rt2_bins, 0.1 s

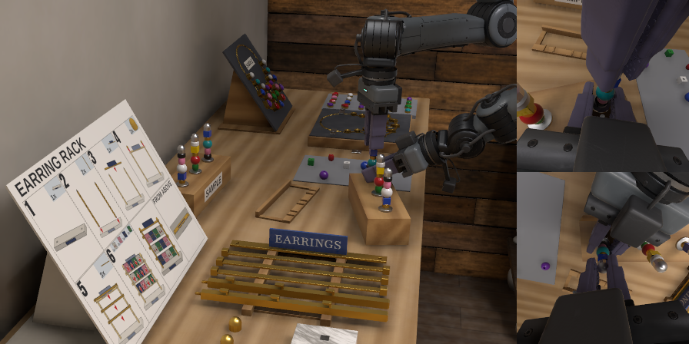R 257 3 141, 0 0 -100, -32 95 0, 15. L 258 3 74, 83 -26 -50, -30 -95 0, 26. Base. Camera 364 1515 655, 8 -93 -36, -100 -9 1

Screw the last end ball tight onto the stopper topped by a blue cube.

0 128 128 128 128 128 84 255 128 128 128 128 128 128 255 128 128 128
